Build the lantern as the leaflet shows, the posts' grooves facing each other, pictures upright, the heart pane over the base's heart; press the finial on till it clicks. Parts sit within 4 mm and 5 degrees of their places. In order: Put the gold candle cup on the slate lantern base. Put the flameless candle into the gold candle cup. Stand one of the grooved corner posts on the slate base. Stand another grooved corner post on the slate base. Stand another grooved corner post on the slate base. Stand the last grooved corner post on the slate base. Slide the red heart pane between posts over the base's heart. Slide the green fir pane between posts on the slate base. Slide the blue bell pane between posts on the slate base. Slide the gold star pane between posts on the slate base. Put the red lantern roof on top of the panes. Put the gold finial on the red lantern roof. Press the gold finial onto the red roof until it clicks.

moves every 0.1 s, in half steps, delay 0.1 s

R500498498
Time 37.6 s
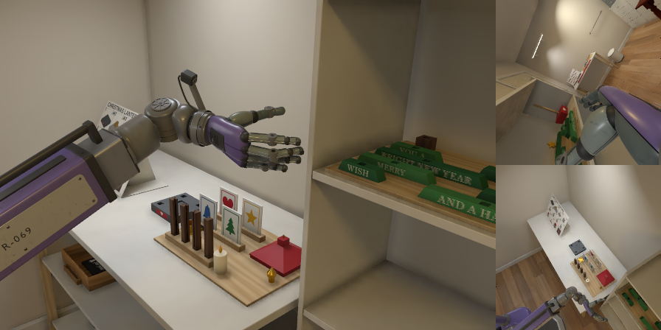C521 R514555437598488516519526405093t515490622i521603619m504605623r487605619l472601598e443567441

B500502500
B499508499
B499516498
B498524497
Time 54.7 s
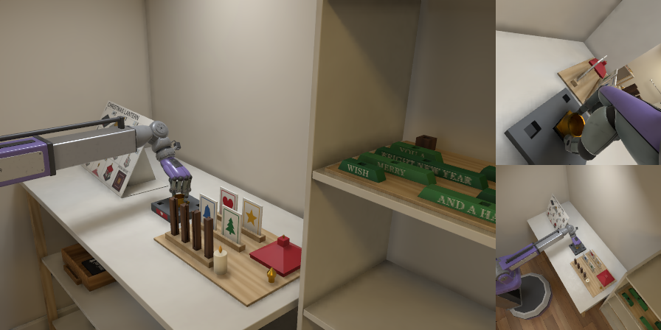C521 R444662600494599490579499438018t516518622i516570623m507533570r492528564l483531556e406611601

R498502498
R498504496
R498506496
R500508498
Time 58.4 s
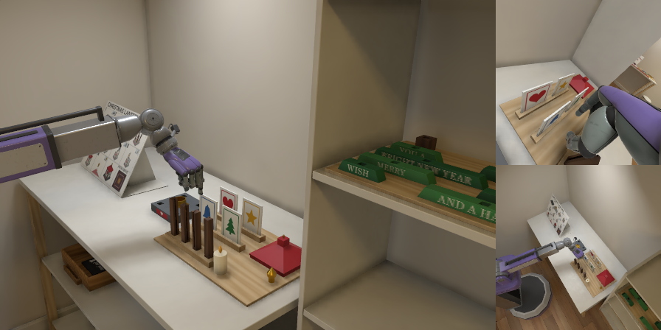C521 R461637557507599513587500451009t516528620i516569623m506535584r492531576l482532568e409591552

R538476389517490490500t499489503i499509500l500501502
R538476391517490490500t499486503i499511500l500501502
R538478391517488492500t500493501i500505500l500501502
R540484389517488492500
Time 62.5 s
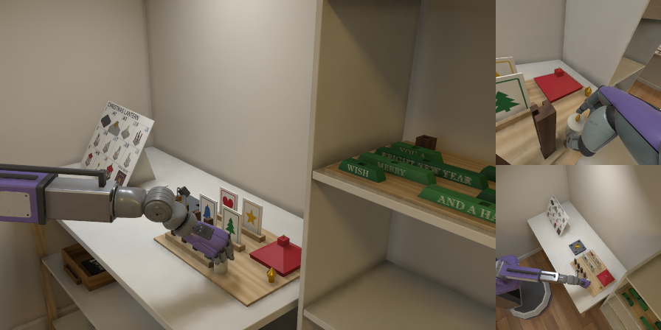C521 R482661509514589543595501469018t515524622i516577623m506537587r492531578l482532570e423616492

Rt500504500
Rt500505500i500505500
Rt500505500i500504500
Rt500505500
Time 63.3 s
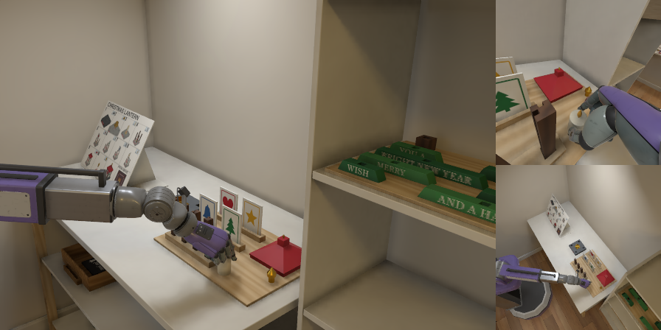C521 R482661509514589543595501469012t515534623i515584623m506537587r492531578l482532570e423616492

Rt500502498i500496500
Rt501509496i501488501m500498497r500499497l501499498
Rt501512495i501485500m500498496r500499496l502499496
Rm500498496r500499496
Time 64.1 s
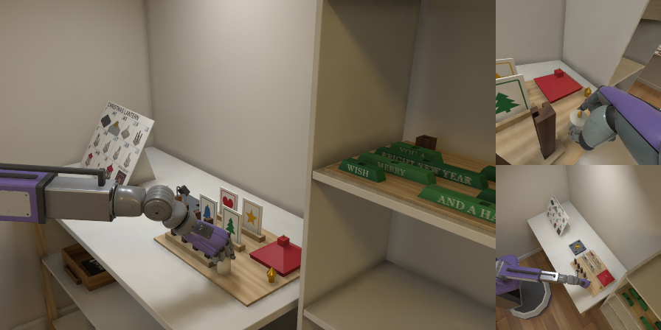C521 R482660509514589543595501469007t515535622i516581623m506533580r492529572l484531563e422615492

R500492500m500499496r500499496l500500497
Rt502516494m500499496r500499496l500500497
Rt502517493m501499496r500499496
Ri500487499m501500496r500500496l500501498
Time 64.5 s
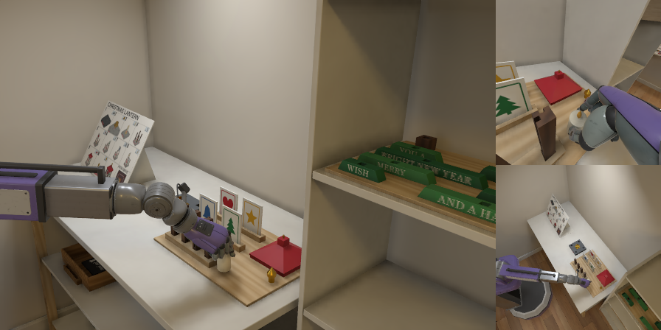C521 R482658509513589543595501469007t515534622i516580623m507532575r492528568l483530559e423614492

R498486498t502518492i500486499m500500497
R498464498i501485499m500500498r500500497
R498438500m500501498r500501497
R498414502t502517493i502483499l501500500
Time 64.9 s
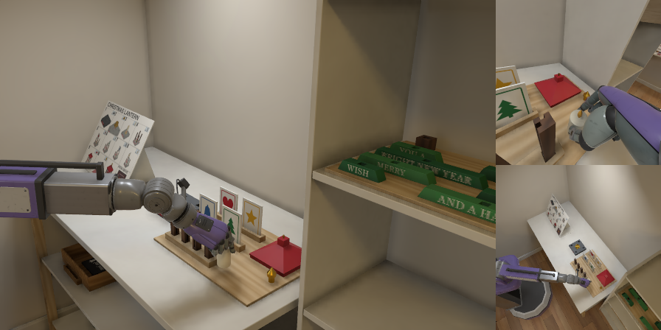C521 R482652509514589543595501468006t515535621i515581623m507532571r492528565l483531557e422608492

R496398504500502500500
R495390507t502518493
R493390511
R492390517502502500500
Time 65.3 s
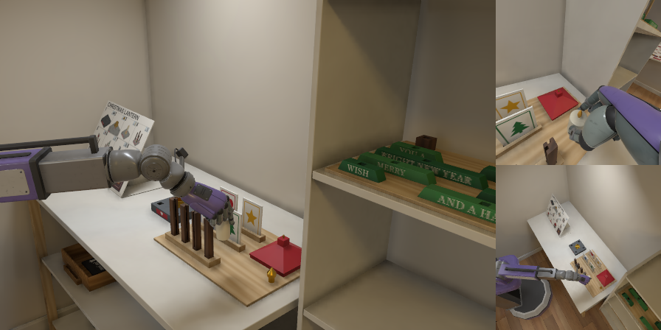C521 R481633510514589543595501468006t515535621i515580623m507533570r492529564l483531556e422595493

R489392525502504500500
R484394534500506498500
R477410551500508498500
R468434570500512500500
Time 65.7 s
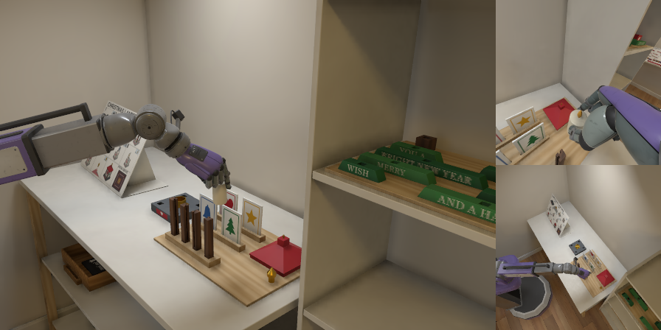C521 R479611516516589542593500464006t515535622i515580623m507533570r492529564l483531556e420576498

R461468587500514500500
R458506593500514500500
R458532593500514500500
R458544593500514500500
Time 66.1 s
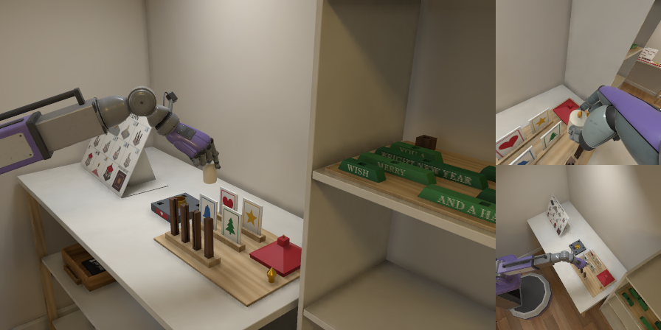C521 R471607534520589540589500455006t515535622i515580623m507533570r492529564l483531556e412570515

R458548593500514500500
R460548591500514500500
R460546589500516500500
R460546591500516500500
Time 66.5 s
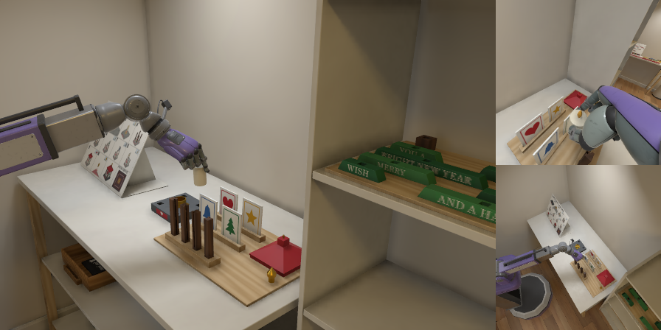C521 R463617553525589537584499445006t515535622i515580623m507533570r492529564l483531556e404579534

R458546591500514500500
R460546591500514500500
R460546591500514500500
R460546591500514500500
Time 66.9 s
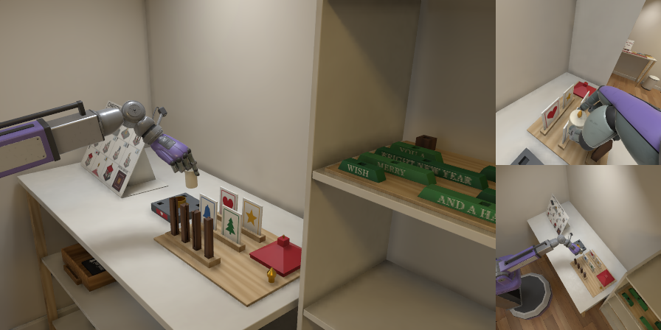C521 R454627573530589534577499436006t515535622i515580623m507533570r492529564l483531556e396587554

R460548589500514500500
R459550587500514502500
R463548581500514502500
R470546570500512500500
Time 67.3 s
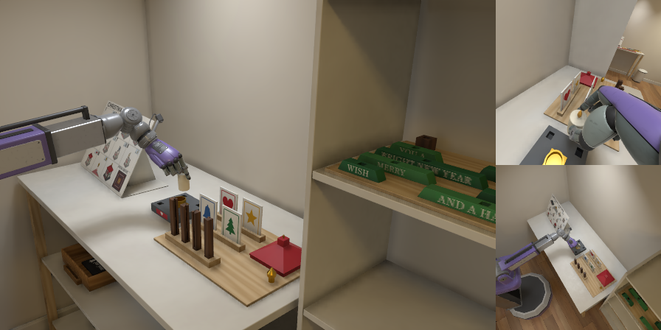C521 R446638592533589530570499428006t515535622i515580623m507533570r492529564l483531556e390596574

R477540551500508500500
R483534532
R490528517500502502500
R495522507t502517493
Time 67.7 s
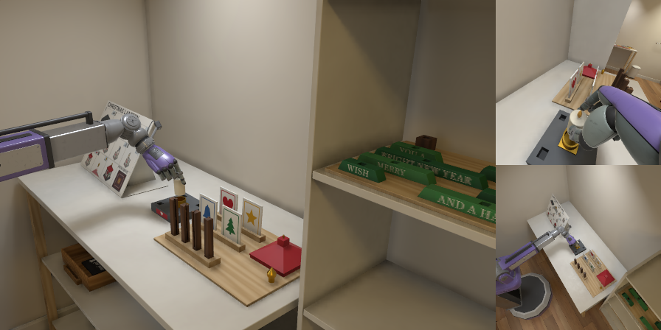C521 R442647602535589528566498425006t515535622i515580623m507533570r492529564l483531556e387603587

R498514500
hold
hold
R500498498
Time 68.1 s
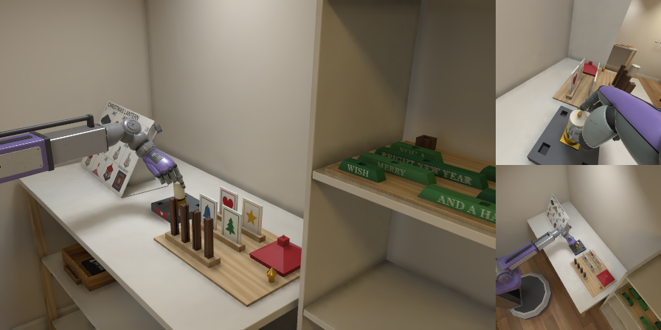C521 R441650602534590528565499424006t515535622i515580623m507533570r492529564l483531556e387606588

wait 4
R500496496
hold
hold
hold
R500502498
R500508500
R500510500
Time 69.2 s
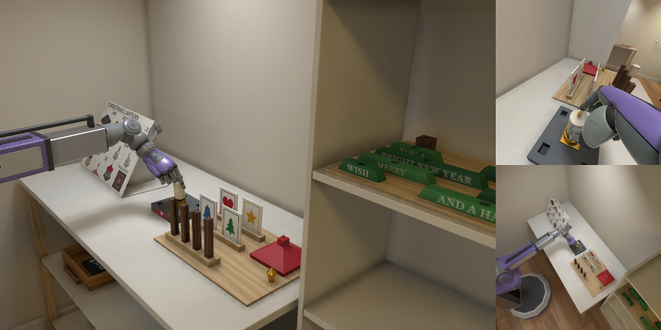C521 R442650602534590528565499424006t515535622i515580623m507533570r492529564l483531556e387606588

R498508500
R498506498
R500506498
hold
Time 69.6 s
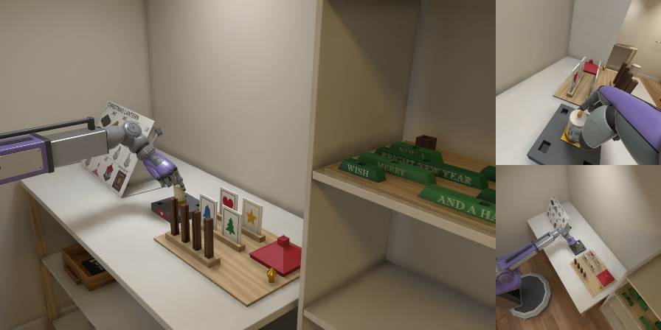C521 R441652603534590528565499424006t515535622i515580623m507533570r492529564l483531556e387608589

R500500496t502516494
hold
hold
hold
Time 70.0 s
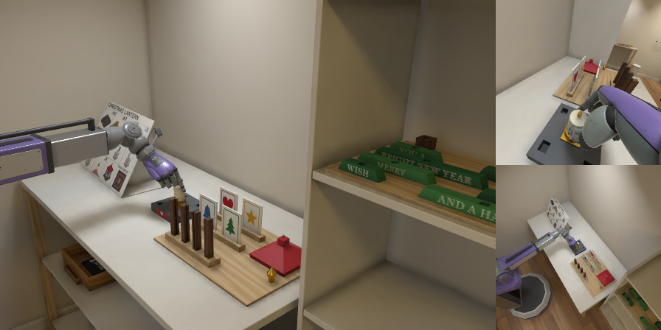C521 R441653602534590528565499424006t515535622i515580623m507533570r492529564l483531556e387609588

R500504498
R500510498
R498512498
R498512498t502513496i501488500
Rt500504499i500496500r500500499
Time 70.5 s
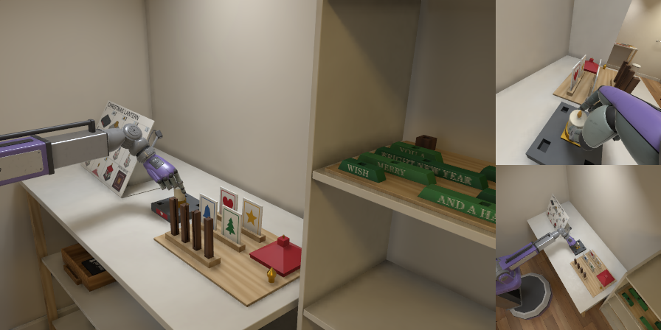C521 R441655603534590528565499424006t515535622i515580623m507533570r492529564l483531556e387611588

Rt500499500i500501500r500500499
Rr499500500
Rt500499500r499500500
Rt500499500i500499500r500500499
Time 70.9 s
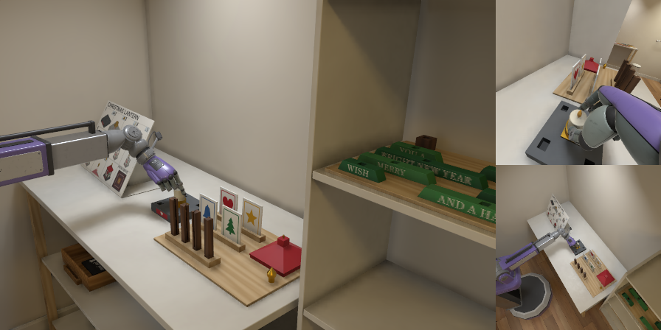C521 R441656603534590528565499424009t516533622i515583623m507533570r492529564l483531556e387612588

Rt500497500i500502500r500500499
Rt499496500i500504500
Rt500497500
hold
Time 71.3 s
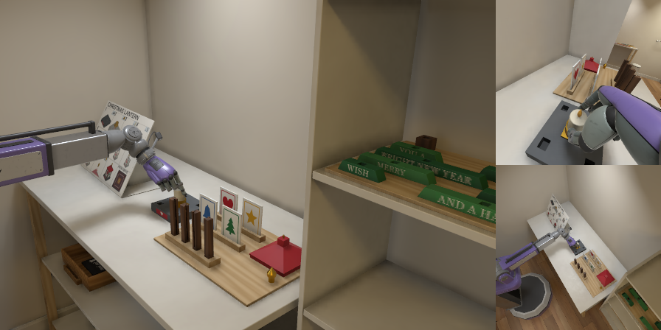C521 R441656603534590528565499424014t515530622i515585623m507533570r492529564l483531556e387612589

Rt500495500i500499500m500501508r500500504l500500506
Rt500491500m499501511r499501509l500500505
Rt500489500m499502511l499501509
Ri500499500m499503508l500500504
Ri500498500m500502506r500501503l500501504
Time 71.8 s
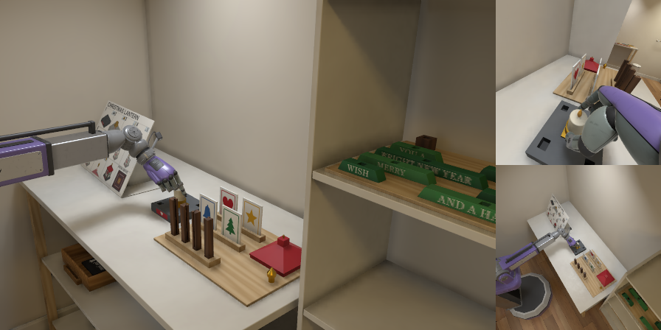C521 R441656603534590528565499424023t515521622i515585623m506534580r492529572l483531563e387612589

Ri500497500m500501503r500501503
Rm500501502r500501503l500501502
Ri500498500r500501503l500501502
R500486498i499498500l500500504
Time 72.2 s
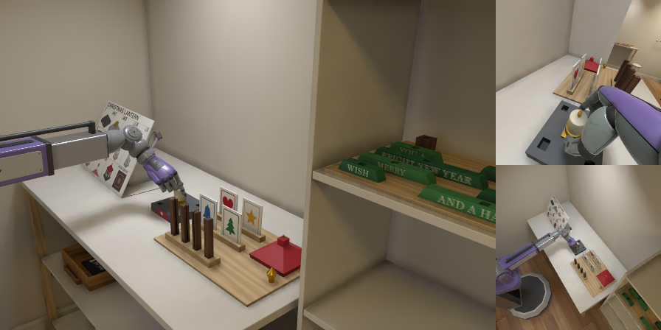C521 R441656603534590528565499424027t515517622i516582623m506536586r492531576l482532567e387612588

R500464498l500500504
R504444485498494502500i500494500
R512436466493484507500t500502500i500493500
R521442451489476511500i500494500
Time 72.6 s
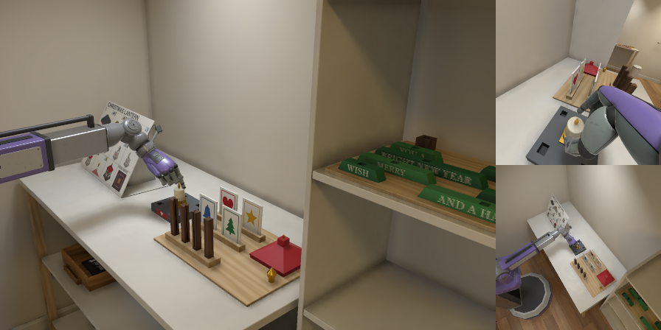C521 R442648601532590528568499426025t515517622i515578623m506536586r492531579l482532570e387606587

R524458445485472514500t500502500i500495500
R526470441483468514500t500502500
R524478441483468512500i500497500
R524482441483468512500t500504500
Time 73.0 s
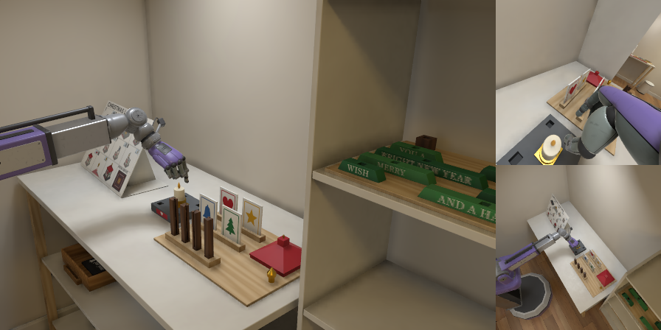C521 R447640590517596523582499443020t515519622i515572623m506537586r492531579l482532570e393596576

R524486443483468510500t500502499
R526488441481468510500t501509498i501493499m500499498r500499497l500500499
R524488441481468508500t500502500i500501500m500500501r500500499l500500501
R524488441481468506500t500505500i500497500m500499500r500500499l500501500
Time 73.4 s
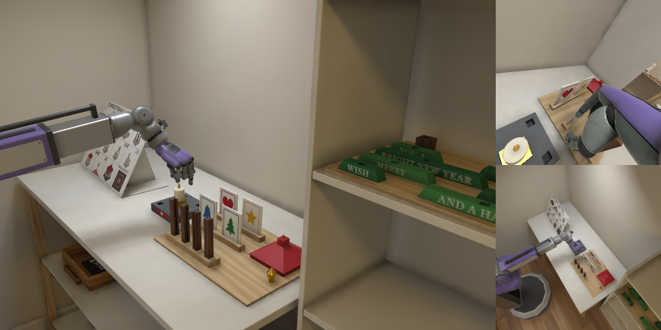C521 R451638578506599513593499463011t516525621i516567622m506536586r492531578l482532570e400592565

R522488443480468504500t499498501i499504501m500500501l500501501
R522488443478468504500t500503500i500498500
R522490441478468504500t500498500i500502500l500500501
R522490443478470502500
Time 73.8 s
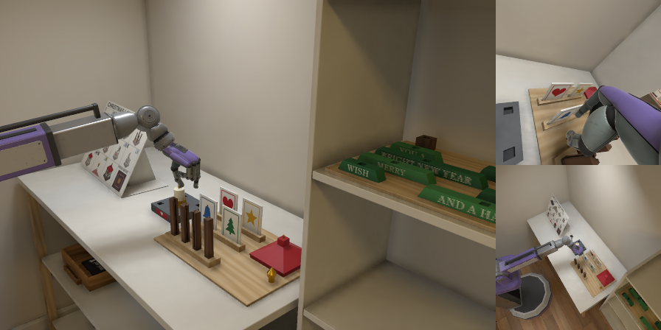C521 R456636565500600498599499486010t515527622i515569623m506536586r492531578l482533570e406589554

R522488443478470500500
R520488443480468500500
R518490444480468498500
R520490443479468496500
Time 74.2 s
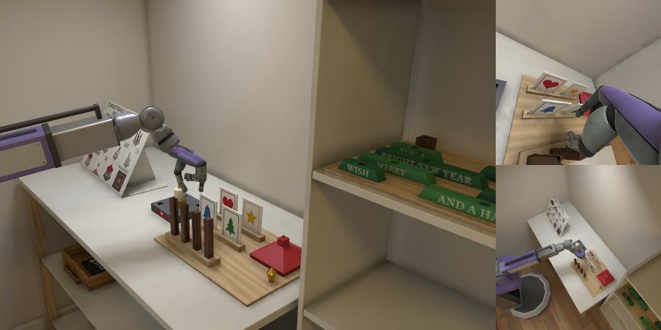C521 R461634553502599483600500509013t515524622i515570623m506536587r492531578l482532570e410587545

R520490443479468496500
R520490443479468494500
R518490442479470492500
R518492442479470492500
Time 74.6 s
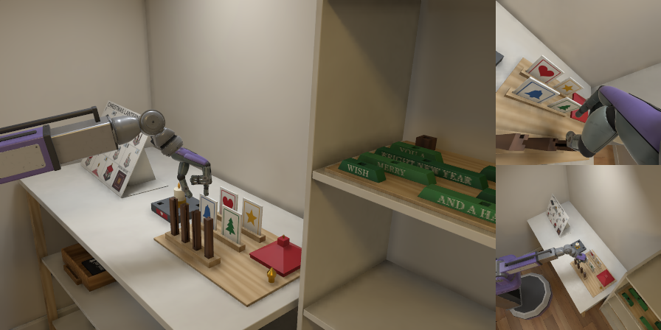C521 R466632541511595470595500532014t515524622i515570623m506536587r492531578l482532570e412587536

R518494442481468492500
R518496442481468490500
R518498442481468488500
R516506444483470488500
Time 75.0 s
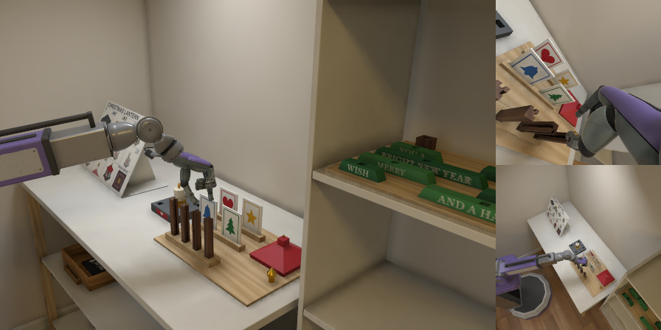C521 R470631529525589461585500553014t515524622i515570623m506536587r492531578l482532570e412588525

R513516452487476489500
R508516465491482491500
R504508483
hold
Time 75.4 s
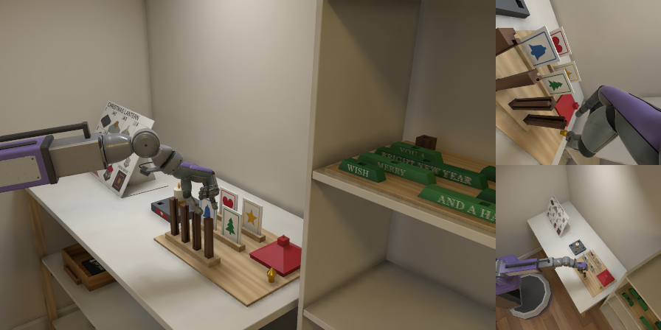C521 R473633520537583458575500566014t515524622i515570623m506536587r492531578l482532570e412592515

hold
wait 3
R498500500
hold
hold
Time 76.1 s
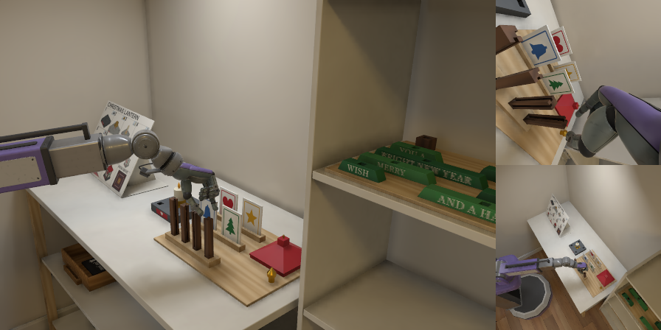C521 R473634521537583458575500566014t515524622i515570623m506536587r492531578l482532570e411593515

hold
R498516498
R498532498
R498536500
R498532500500500502500
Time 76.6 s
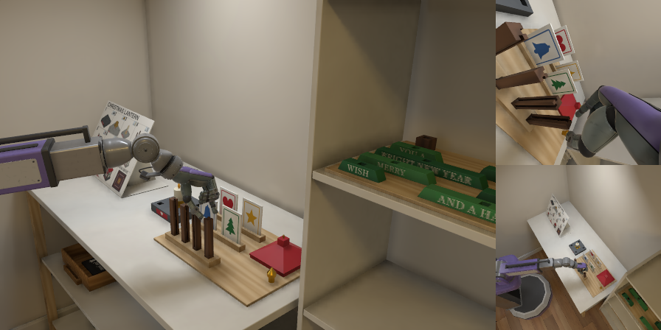C521 R473637521537583458575500566014t515524622i515570623m506536587r492531578l482532570e411596515

R498526500
R498520498
R498512498
hold
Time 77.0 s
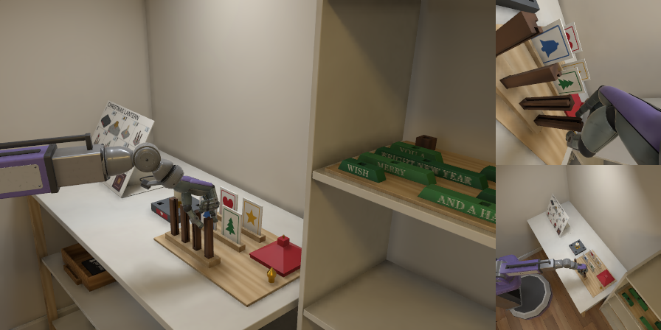C521 R473643521536583458575500566014t515524622i515570623m506536587r492531578l482532570e411600515

R500498500
Rt500501500i500499500
Rt500505500i500496500
hold
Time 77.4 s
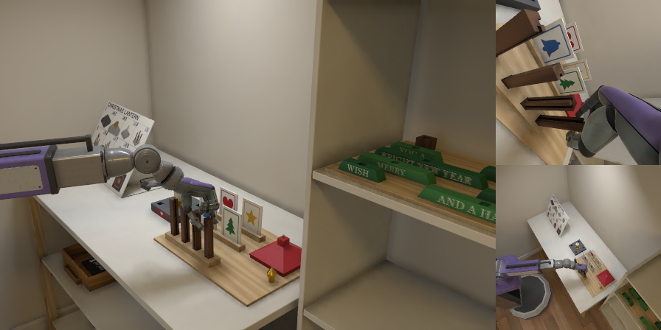C521 R473644521536583458575500566013t515525622i515570623m506536587r492531578l482532570e411601515

Ri500496499
Rt499503500i500495499
Rt499503501i500497500
Rt500503500i500501500
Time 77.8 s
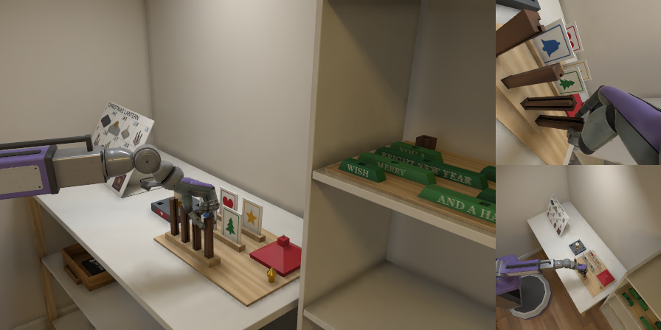C521 R473644521536583458575500566005t515529622i515564622m506536587r492531578l482532570e411601515

Rt500504500i500501500
Rt500505500i500498500
Rt500505500i500498500
Rt501505498
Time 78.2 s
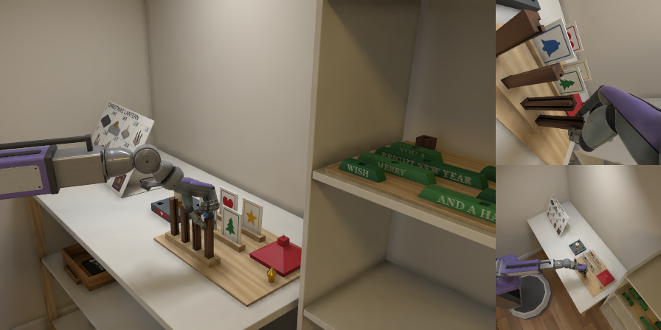C521 R473644521536583458575500566002t515533622i515564622m506536587r492531578l482532570e411601515

Rt503518492i503483496m500499497r500499497l501499498
Rt504529484i505470488m500498496r500499496l502499496
Rt504532482i506466486m500498496r500499496
R498496498t505534482i506465485m500498496r500499496l502499496
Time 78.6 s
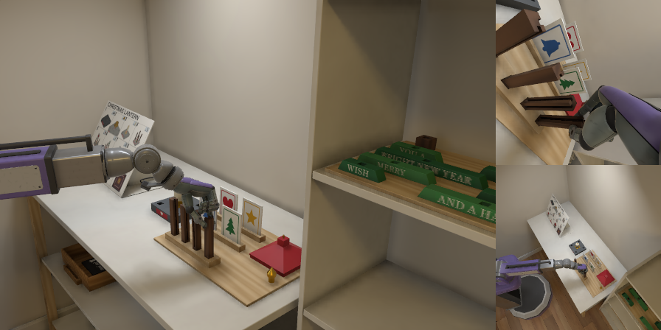C521 R473644521536583458575500566000t515536621i517563622m506535584r492531576l482531568e411601515

R498488498t505534481i505465484m500498496r500499496l501499496
R500478498m500499496r500499496l501499496
R500472498m501499496r500499496l501500496
R498474498m501499496r500499496l501500497
